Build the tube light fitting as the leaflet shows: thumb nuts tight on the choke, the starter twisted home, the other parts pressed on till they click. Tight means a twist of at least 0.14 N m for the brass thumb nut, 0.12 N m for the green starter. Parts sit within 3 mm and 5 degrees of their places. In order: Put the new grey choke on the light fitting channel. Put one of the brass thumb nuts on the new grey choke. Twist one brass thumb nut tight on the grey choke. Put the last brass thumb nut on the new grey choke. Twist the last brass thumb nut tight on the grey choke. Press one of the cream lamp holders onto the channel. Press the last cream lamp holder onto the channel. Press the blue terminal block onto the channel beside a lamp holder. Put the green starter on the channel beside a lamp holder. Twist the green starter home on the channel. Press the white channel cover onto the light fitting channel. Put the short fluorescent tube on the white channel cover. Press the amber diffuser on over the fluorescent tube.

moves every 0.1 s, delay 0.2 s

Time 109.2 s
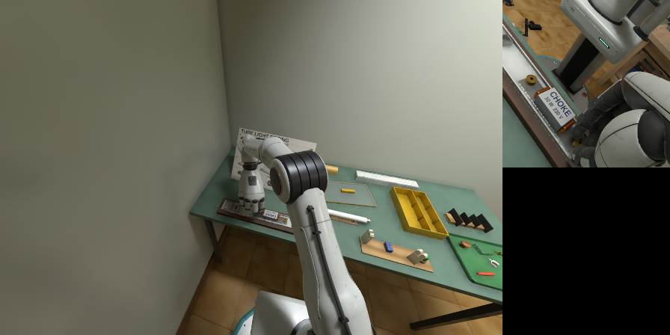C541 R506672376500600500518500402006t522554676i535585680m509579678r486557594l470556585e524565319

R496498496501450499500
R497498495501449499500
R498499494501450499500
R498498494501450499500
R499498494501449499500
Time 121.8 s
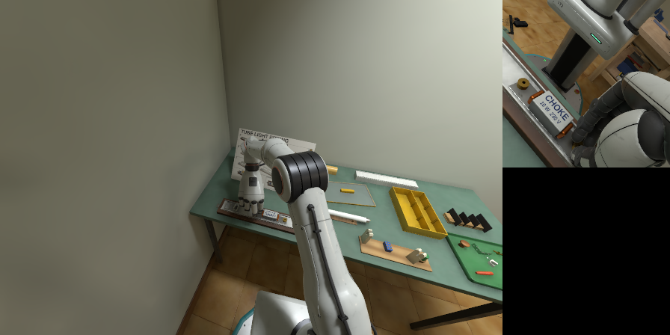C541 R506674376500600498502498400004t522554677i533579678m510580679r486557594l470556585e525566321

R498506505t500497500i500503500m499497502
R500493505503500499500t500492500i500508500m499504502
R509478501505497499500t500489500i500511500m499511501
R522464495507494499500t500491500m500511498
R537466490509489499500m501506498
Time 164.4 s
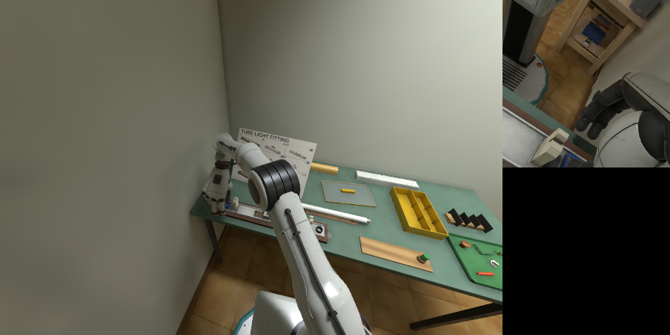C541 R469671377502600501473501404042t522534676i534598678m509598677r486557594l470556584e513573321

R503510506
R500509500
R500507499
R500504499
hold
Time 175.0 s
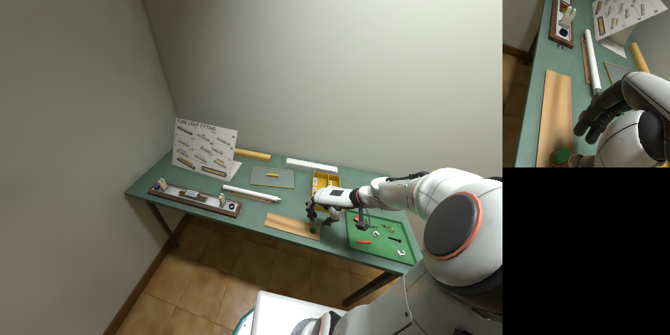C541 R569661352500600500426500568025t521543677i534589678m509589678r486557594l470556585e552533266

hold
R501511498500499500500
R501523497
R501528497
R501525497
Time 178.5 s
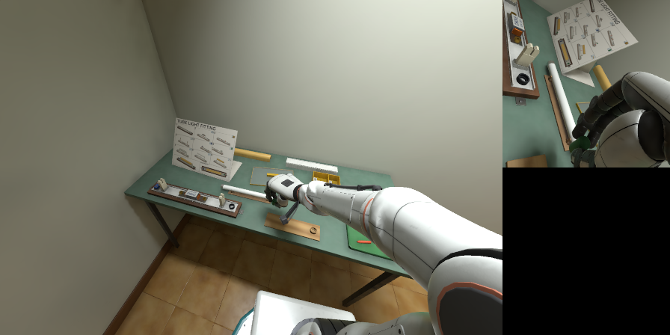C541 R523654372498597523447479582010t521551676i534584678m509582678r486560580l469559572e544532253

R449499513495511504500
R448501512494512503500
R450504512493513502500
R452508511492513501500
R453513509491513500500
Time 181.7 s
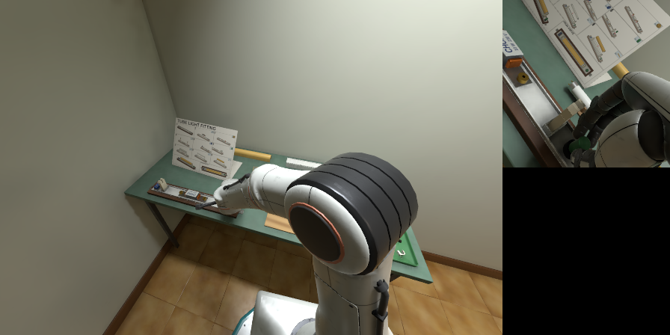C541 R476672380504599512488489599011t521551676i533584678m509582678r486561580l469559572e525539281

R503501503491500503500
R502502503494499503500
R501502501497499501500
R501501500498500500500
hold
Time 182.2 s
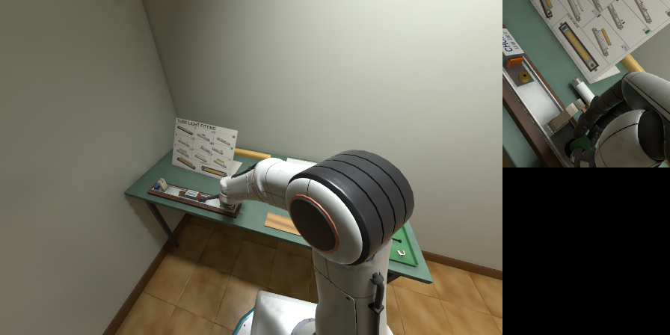C541 R476673381501600501488499599010t521552676i533584678m509583678r486561580l469559572e526539283

hold
R501500499500503500500
R501500499500519500500t502517494i498488496m499490496
R500500499500537500500t502518494
R500500500500545500500
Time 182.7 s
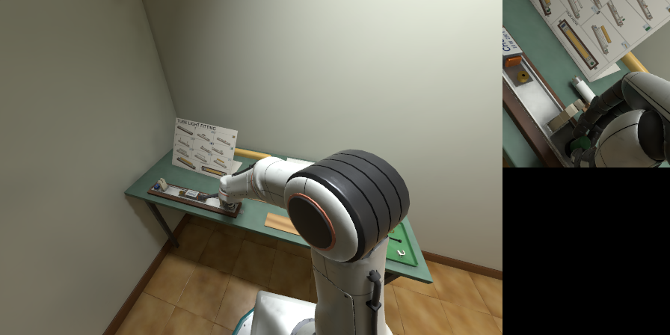C541 R476673382501600500494500600010t521552676i533584678m509583678r486561580l469559572e525540284

R500500500500548500500
R500500500500549499500
R500500500500546499500
R500498499499530499500
R501496499499511499500
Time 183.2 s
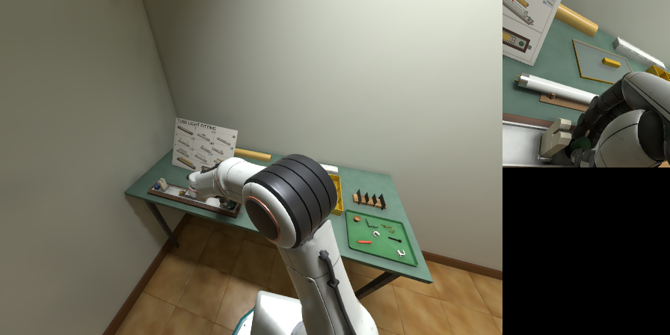C541 R476673382500600501572500569010t521551676i534583678m508582678r486561580l469559572e513547290

Rt502517494i498490496m500492496
R501496499
Rt502516495
Rt502518494
Rt502515495i498491497m500493497
Rt501506498i499497499m500497499
Rt500499500i500501500m500501500
Rt500499500i500501500m500501500
R501496499t500499500i500502500m500502500
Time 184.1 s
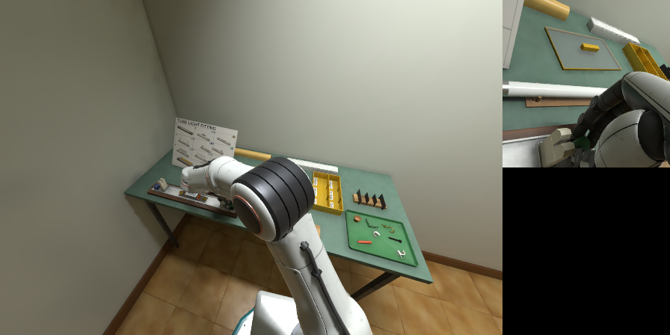C541 R476673382501600500583499556010t521551676i534584678m509582678r486561580l469559572e508551294

Rt500498500i500502500m500502500
Rt500497500i500503500m500503500
Ri500502500
Ri499500500m500503500r500497504l501498504
Ri500499500r500495505l500498505
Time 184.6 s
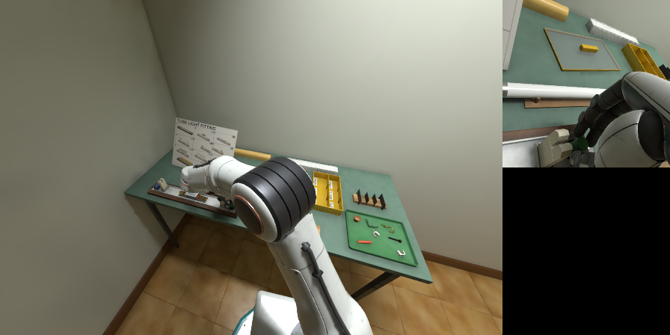C541 R476672382501600500583499556019t521547677i534588678m509586678r486561580l469559572e508551294

R501499499500498500500i500499500r500498508l501497505
R501500500500483500500r500499505l501499506
R501500500500465500500r500500504
R502500499500456500500r500500503l500501504
R502500498501454501500r500500503l500500503
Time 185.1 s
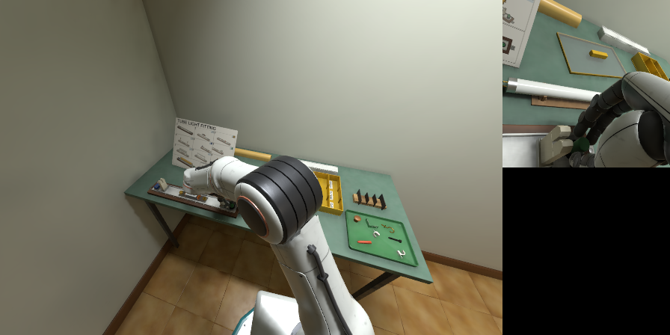C541 R476672382501600500571499570020t521546676i534587678m509588678r486557588l470556580e510550293

R502500497501455501500r500500503
R502499497500456501500r500500503
R501499498500472501500l501499501
R501498499501491502500
hold
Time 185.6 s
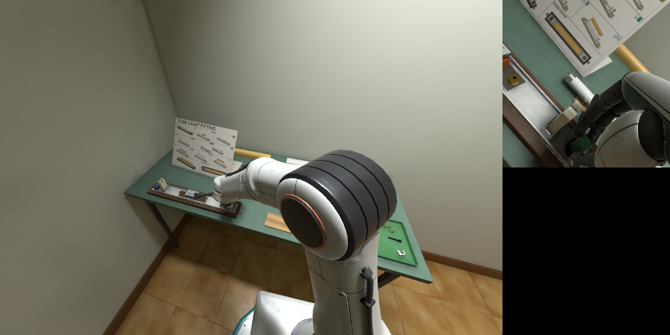C541 R476673382502600500495500600020t521546677i534587678m509588678r486557593l470556584e524540284

hold
R501499499500500500500t500502500i500498500m500497499
Rt500505500i500496500m500494499
Ri500495500
Rt500504500i500498500m500501500
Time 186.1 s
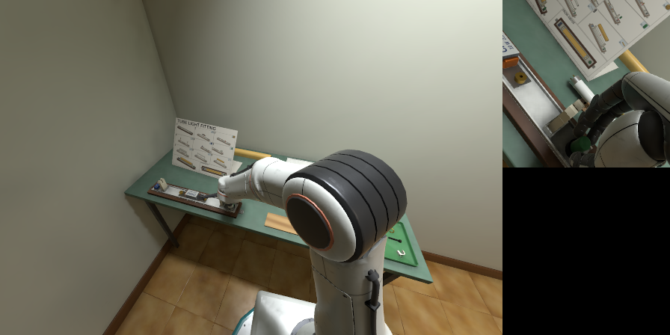C541 R476673382501600500493500600018t521547677i534586678m509586678r486557594l470555585e525540284

Rt501505498i499497499m500497499
Rt503522492i498490496m499489495r500501497l500501497
Rt503529488i497485494m499485493r500500496l501500496
Rt503528489r500500496l501501496
R501499500500502500500t503528489i497485495m500486494r500500496l501501496
R501499500500518500500r500500496
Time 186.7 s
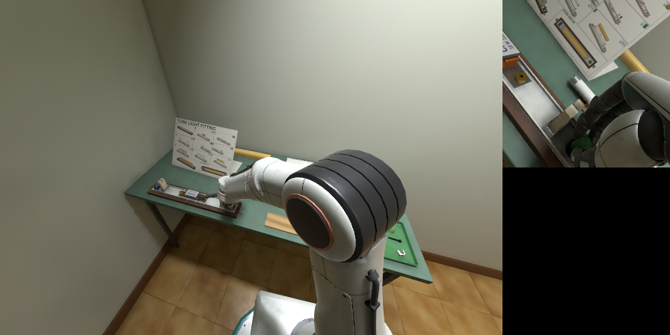C541 R476673382501600500493500600009t521552676i534583677m508583677r486557590l470556581e525540284

R501499500500536500500i497486495r500501496l500501497
R500499500500543500500t504532487i497484494m499484493r500501496l500501497
R500499500500545500500t504535485i496483493m499483492r500501496l500501497
R501499500500546499500t506537484i496483493m498482491r499501496l500501497
R501500499499544499500t508535485i496485494l500501497
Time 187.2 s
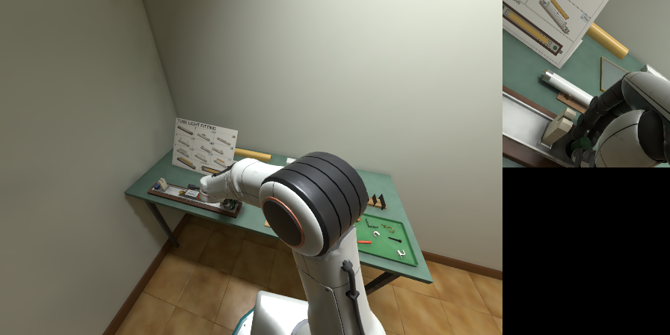C541 R476673382500600500545500589009t519552676i534581677m509583678r486558584l470558576e518543286

R502500498499528499500t509534486m499483492r499502498l500501498
R503499498499510499500t512531487i497487495r500502498
hold
R503499498499501500500t514529488i497489495m499483492r500502499
Rt514528489i496489496m499484492
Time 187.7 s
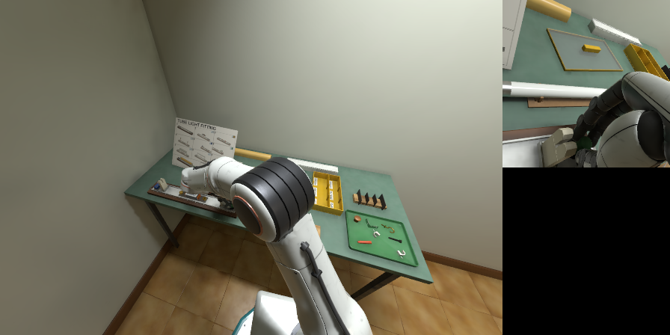C541 R475673382501600501583499556007t515553675i534580677m509584678r486560580l469559573e508551294

Rt511523492i497492497m499487494
Rt504509498i499497499m500495498r500499500
Rt500499500i501500500m501500500
Rt500499500i500501500m501501500
Rt500499500i500502500m500502500
Rt500499500i499502500m500503500
Rt501495500i499504500m500505500r500499501l500499501
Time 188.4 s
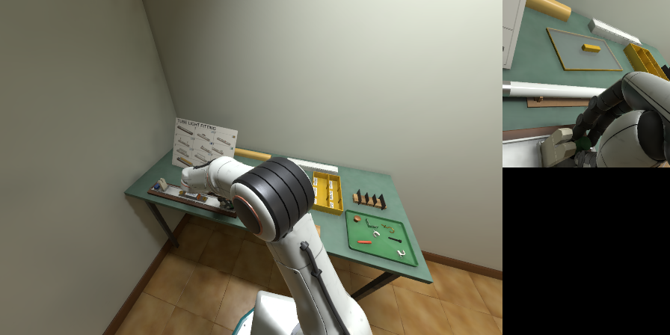C541 R475673382501600500583499556011t514551675i536581677m509585678r486560580l469559572e508552295

Rt504493500i499506500m500503500r500499502l501498505
Rt505494501i499507500r500498509l500498504
Rt504497501i499504500r500498507l501498508
R501498499t503499501i499501501
R501488499r500500503l501499505
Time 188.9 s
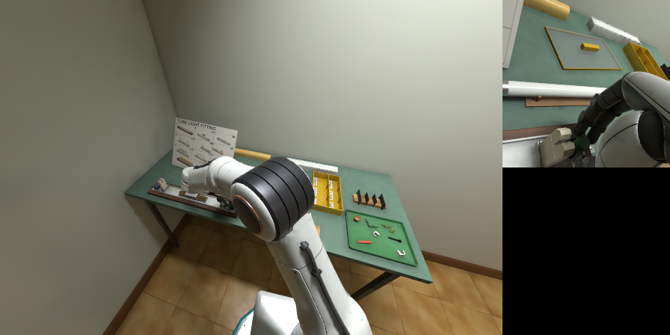C541 R476673382501600500583499556025t519543676i534590677m509589678r486558586l469557577e508552295

R501478499i500499500r500500503
R500482499r500500503l500500502
Rr500500503
Rr500500503
R501500500l501500501
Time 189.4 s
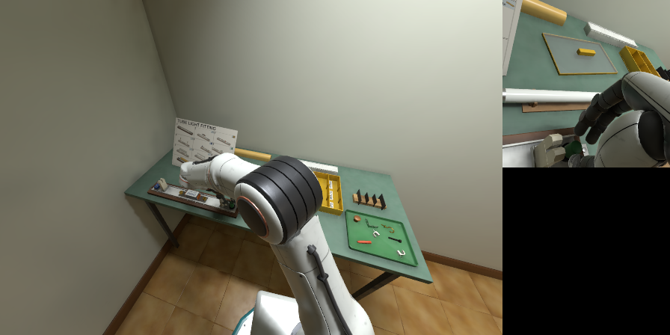C541 R475667382501600500583499556025t521543677i533590678m509589678r486557591l470555583e509549293

R501498500t500498500i500502500m500503500
R503491501501500500500t500493500i500508500m500508500
R507482503502499501500t500487500i500513500m500513500
R518474511504497501500t501486500i500514500m500513500
R528471521506496501500
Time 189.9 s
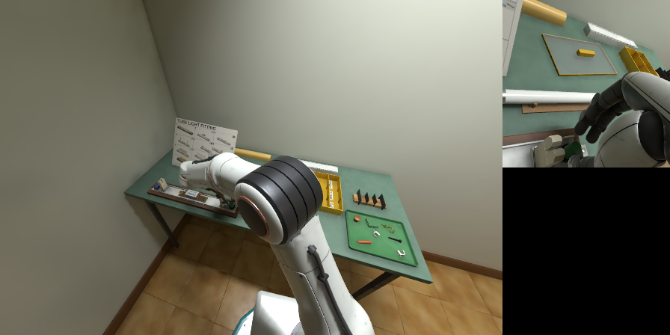C541 R476666382501600500583499556031t521540677i534593678m509593678r486557594l470555585e510549292

R534472528508495502500
R536475531508494502500t500499500
R537478532508493501500
R538479533508493500500
R537481532507493500500
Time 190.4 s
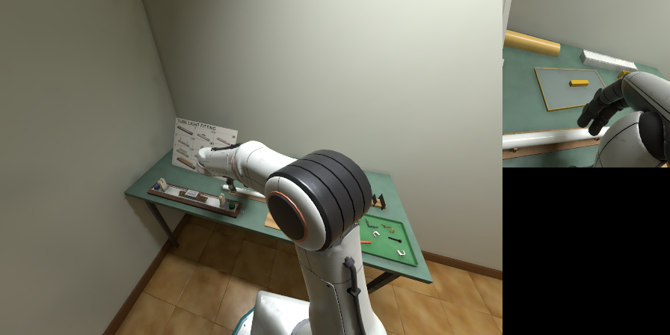C541 R492651397497599512577495564058t522526677i534606678m509606678r486557594l470555585e523541287

R539482533507492500500
R540484533506492499500
R540485532505493499500
R541487533505492498500
R542489533504492498500
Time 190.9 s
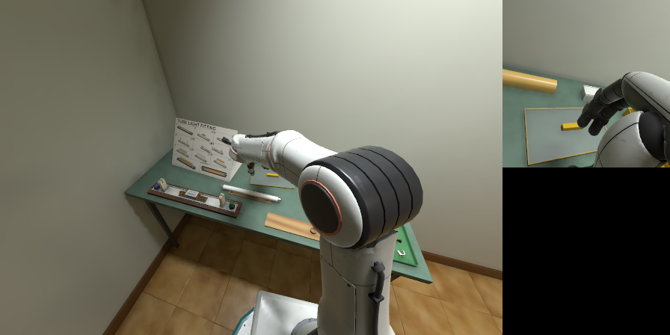C541 R510642414494598521568489573058t521527677i534606678m509606678r486557594l470555585e531540287

R543492532503492498500
R545494531502492498500
R545498530502492498500
R545500530501493497500
R546505529500494497500
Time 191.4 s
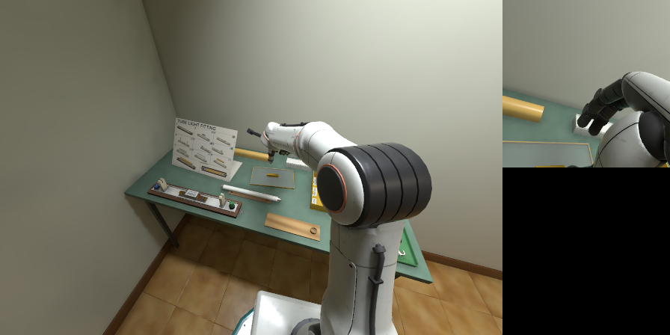C541 R533638433493597523555484582058t521527677i534606678m509606678r486557594l470555585e538542293

R547508528500494498500
R545513526499495499500
R545515525498496499500
R543519522496496500500
R543522519496496501500
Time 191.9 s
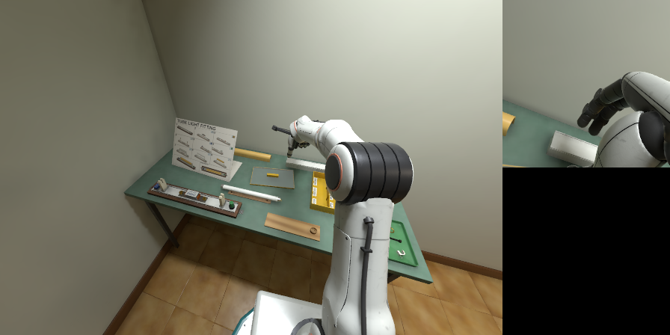C541 R557642449494598520543485589058t521527677i534606678m509606678r486557594l470555585e547550307

R543527517496495503500
R542530514495494505500
R535534510496494506500
R526536506498495505500
R514529503500497503500
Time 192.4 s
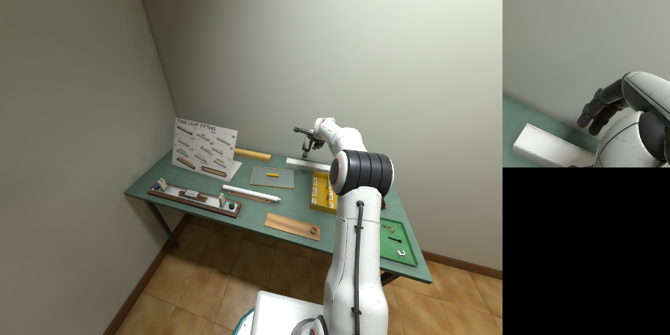C541 R580655458489599508535496594058t521527677i534606678m509606678r486557594l470555585e559567322

R504517501
R499508499
hold
R499500499500500500500
hold
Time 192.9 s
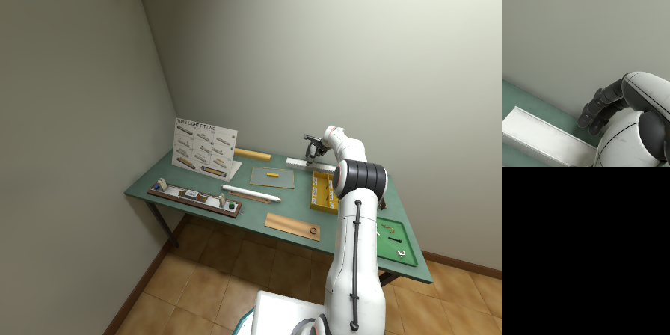C541 R587668460484599505530500595058t521527677i534606678m509606678r486557594l470555585e565578327

hold
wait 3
R499499498
hold
hold
hold
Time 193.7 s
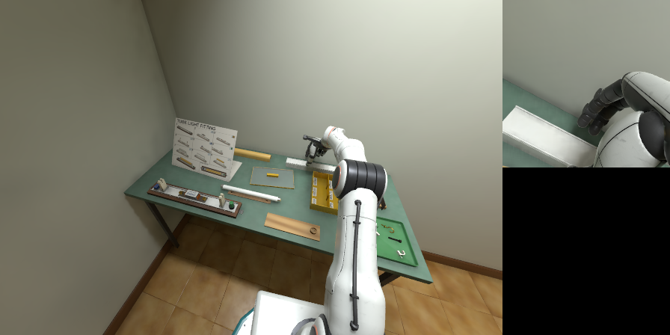C541 R587668460484599505530500595058t521527677i534606678m509606678r486557594l470555585e565577327

R501506501
R502514502
R502519502
R502517501
R501514500
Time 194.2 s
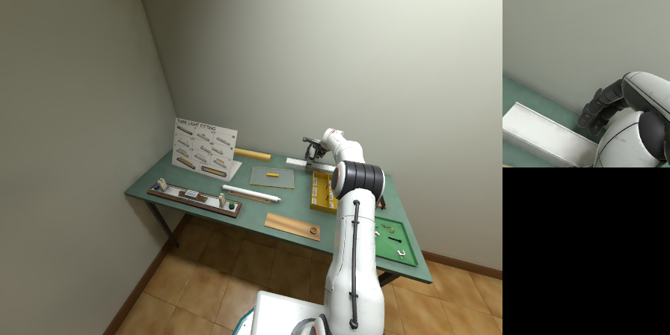C541 R587673461484599505530500596058t521527677i534606678m509606678r486557594l470555585e566581329

R500512499
R500506499
hold
hold
hold
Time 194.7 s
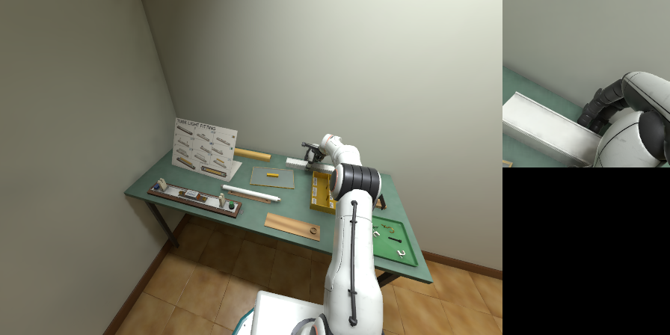C541 R587679461484599505530500596058t521527677i534606678m509606678r486557594l470555585e566583330

Rt500504500i500498500m500497500
Rt500509500i500492500m500492500
Rt500512500i500489500m500488500
Rt500501500i500498500m501500500
Rt501516496i499496499m500494497r500500498l500500498
Rt503533490i498488497m499486494r500500496l500500496
R500498499t504544484i498480494m499479492r500500496l501500496
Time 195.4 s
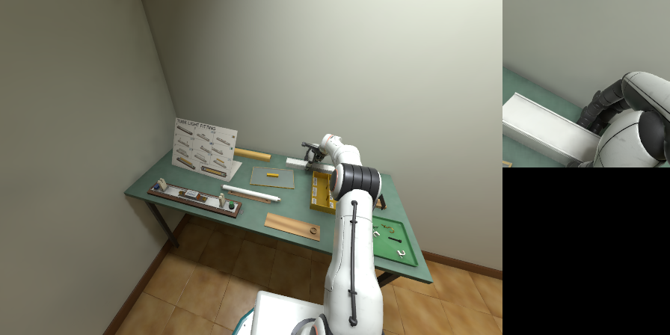C541 R587679461484599505530500595046t521532677i534600678m509600679r486557594l470555585e566583330

R500493499t504541485r500500496l501501496
R499485499t504542485i498477494m499476492r499500496l501501496
R492471498501500499500r499500496
R483459497502499498500r500501496l500501497
R472454497503498497500t504543484r500501496l500501497
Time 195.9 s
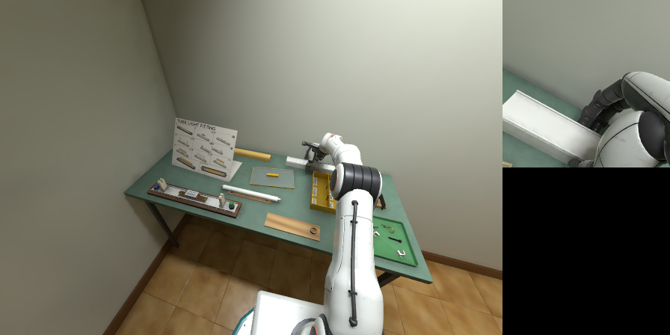C541 R587676461484599505530500595042t522537676i534600678m509600678r486557588l470556579e566582329

R465457496503498496500
R460461495503497495500i498479494m500478491r500501497l500501497
R459464494504497495500t503542485r500501497
R456465493504497496500
R456466491504497497500r499502499l500501499
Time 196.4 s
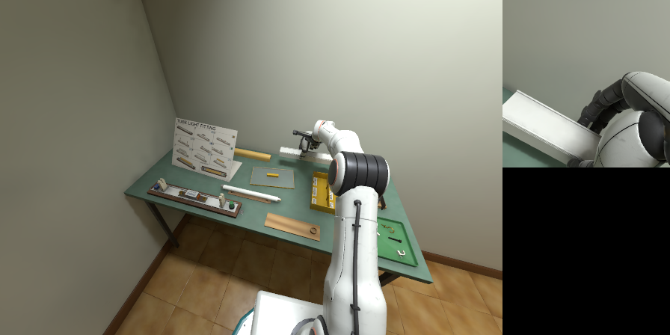C541 R572655460490599511527492596042t522536676i534600678m509599678r486558582l469558574e557566321

R457469488504497498500
R455471486504496498500
R454473484503496498500t503541486m498478492r500502499
R455475483502497499500
R455476481502497500500
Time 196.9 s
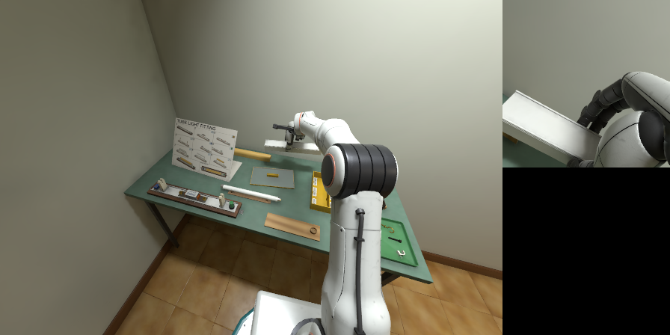C541 R548637455495598520520482596042t522536676i534599678m510600678r486560580l469559572e546553310

R455479480501497501500
R454482478500497502500
R453485478500497502500
R452488478
R451491479499499502500
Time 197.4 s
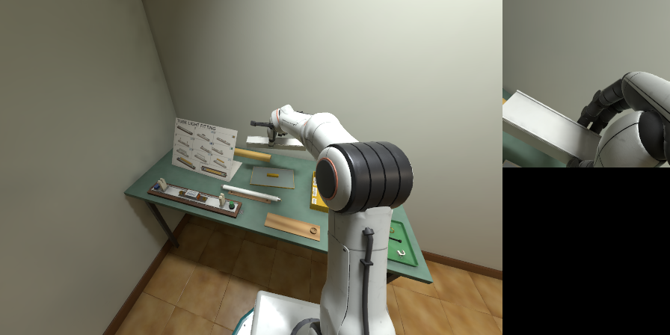C541 R523626445494597524515478596042t522536676i534599678m508599678r486561579l469559572e539545298

R451495481498499503500
R450498482497500503500
R450501483497500503500
R450503484497501503500
R450506483497501503500
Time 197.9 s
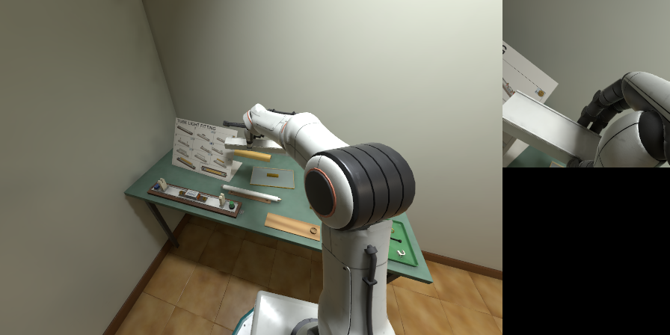C541 R496622435490597522515479597042t522536676i534599678m508599678r486561579l469559572e532542292

R450507482497501503500
R452509482497502502500
R453510482497502502500
R452512480497502502500
R453514479496503502500
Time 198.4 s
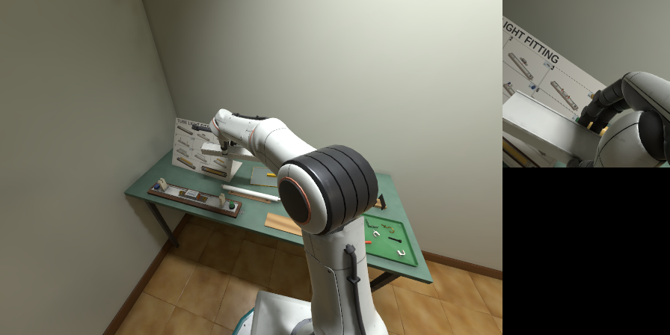C541 R468626426486598517519485597042t522536676i534599678m508599678r486561579l469559572e523544293

R455514479496503502500
R454516478496502502500
R456518477497502502500
R457520477497502501500
R459522477496502501500
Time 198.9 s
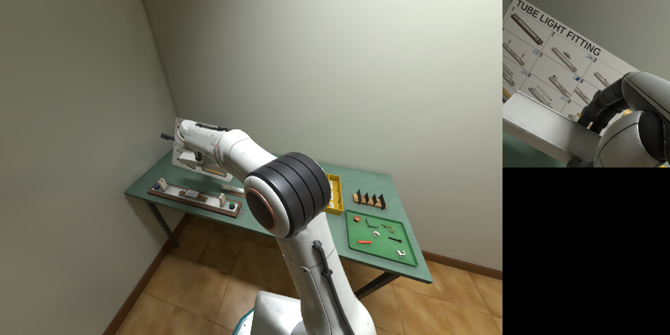C541 R439636413484598511525493597042t522536676i534599678m508599678r486561579l469559572e509551295

R461526478496502501500
R470530482497502501500
R478534487498502500500
R489535492
R498531497
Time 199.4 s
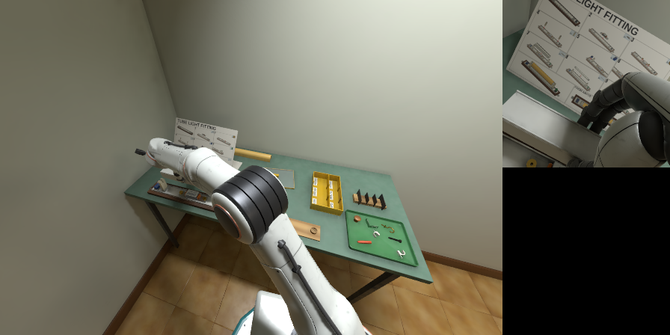C541 R419651402483598506530499596042t522536676i534599678m508599678r486561579l469559572e496561298

R502523499
R501515500
R501506499
hold
R501498499
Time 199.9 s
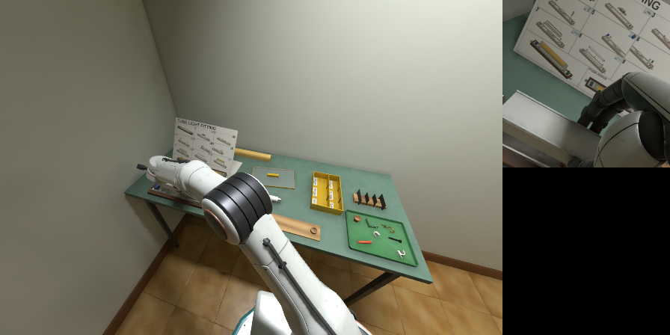C541 R417665401483598506530500595042t522536676i534599678m508599678r486561579l469559572e494564299

hold
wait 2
R502498499
hold
hold
R501498499
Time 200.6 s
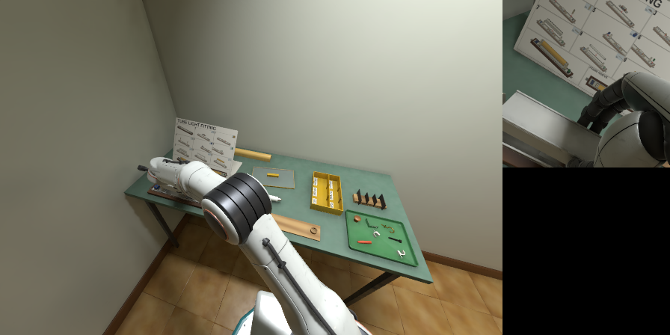C541 R417665401483598506530500595042t522536676i534599678m508599678r486561579l469559572e494564299

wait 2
R500507498496499500500
R500514498492498500500
R501514499
R501507499
R501503498
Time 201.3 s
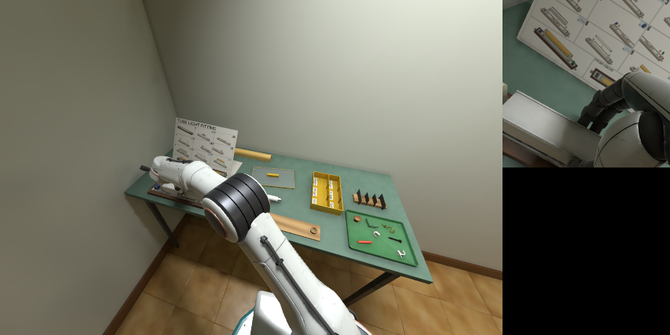C541 R417670400484599499528506596042t522536676i534599678m508599678r486561579l469559572e493567301

R501502499
R502502500
R502500502
R502500501502500499500
R501500498505500498500
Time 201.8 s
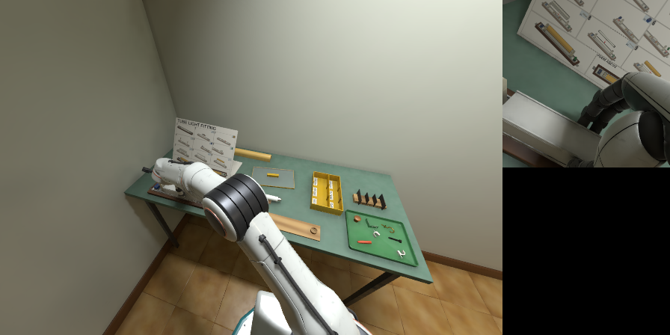C541 R417672401483599498528506596042t522536676i534599678m508599678r486561579l469559572e493568303

R500501497505500499500
R500501497503500499500
R500500498
hold
hold
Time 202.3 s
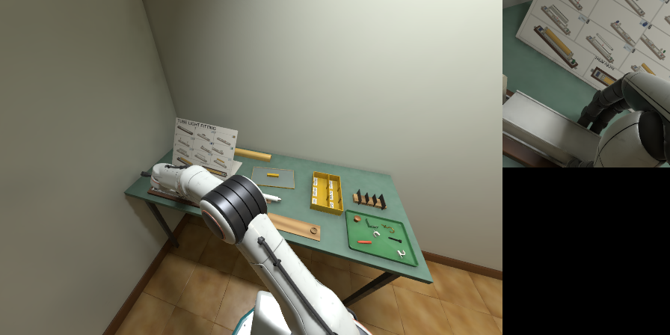C541 R417673401486599504528500596042t522536677i534599677m508599678r486561579l469559572e492568301

R501503499
R501507499
R501510499t503542485i498480495m500478492
R501513499
R501514498t504543484m499479492
hold
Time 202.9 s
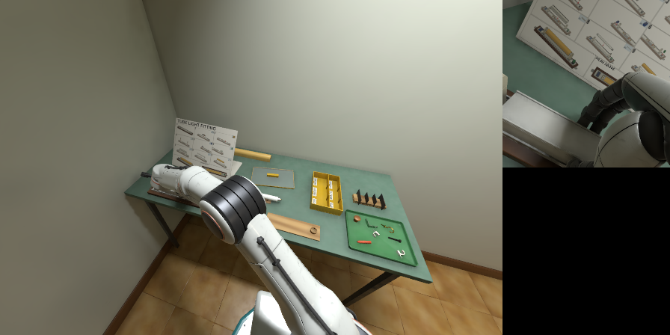C541 R417674401485599505528500596042t522535676i534599677m509599677r486561579l469559572e491568302

hold
R501503499t504544484
R501495499
R501494499500500500500
hold
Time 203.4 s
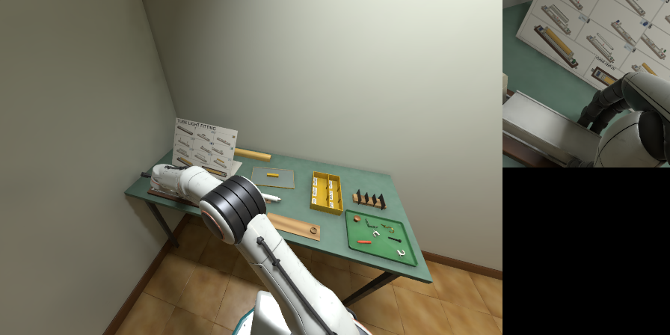C541 R417674401486599504528500596042t522535676i534599677m508599677r486561579l469559572e492568301

R501494499
hold
R501495499t503534490i498485497m500484495
R501497499t501512498i499495499m500494499
Rt500499500i500501500m500501500
R501487499t500499500i500501500
R501477499t500499500i500502500m500502500
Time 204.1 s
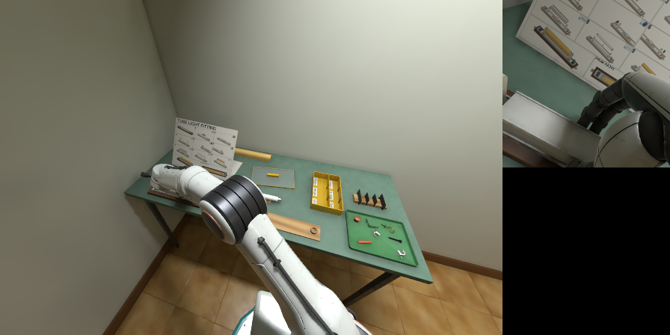C541 R417673401485599505528500596044t522534677i533599678m509599678r486561579l469559572e492568301

R501481498t500499500i500502500m500502500
Rt500494500i500506500m500506500r500499502l500499502
Rt500493500i500506500r500496505l501498505
Rt500495500i500503500m500503500r500495506l502496506
Rr500498508l501498507
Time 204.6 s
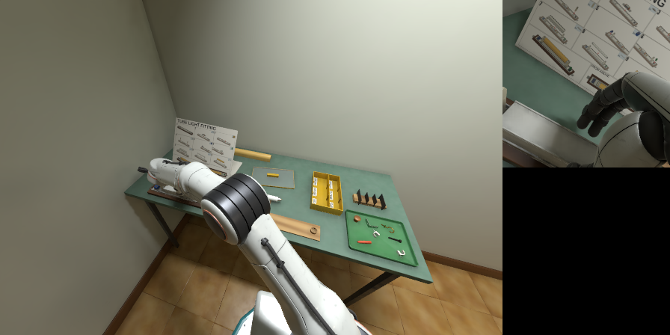C541 R417667401485599505528500596054t521529677i533605678m509605678r486560581l469559573e493565300

Rr500500506
R502495499t500507500i500495500m500494500r500501507l500500506
R504486500501501500500t500513500i500490500m500489500
R514479502504502501500i500489500m500490500r500500503
R529477504509503502500t500505499i500497500m500497499r500500499l501500499
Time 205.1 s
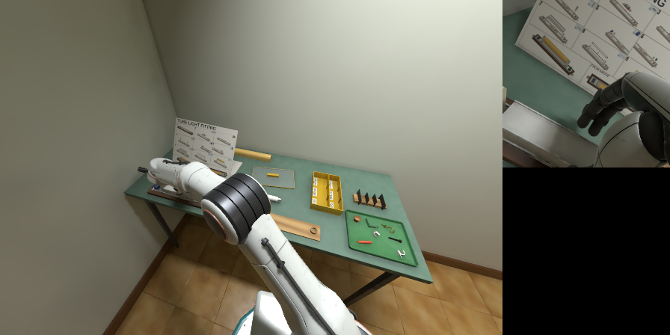C541 R418665401485599505529499596047t521533677i533601678m509600678r486557593l469556584e494564299

R542479506511503502500t500499500i500499500m500498500r500499500l501500500
R548483506510503501500t500502499i500498499m500498499
R548489505508503501500t501512497i499493498m500493498r500500497l500500498
R549492505507503500500t499500500i500501500m501500500r500501500l500500501
R550494504505502499500t500506499i500498500m500497499r500501499l500500499
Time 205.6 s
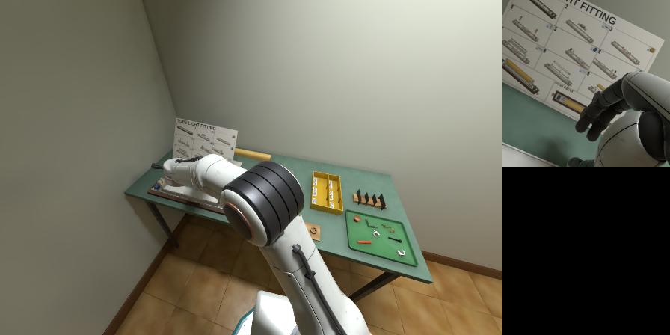C541 R436655405483596521533485593034t522539676i533595677m508594677r486557593l470555585e504553294

R551497504503501498500t499494502i501502501m500503501r500500502l500500501
R550500503501500498500t500501500m500499500r500500501
R551502501500500498500t500495502i500501501m500502502
R550504500499499498500t500497501m500501501
R549507500498499497500
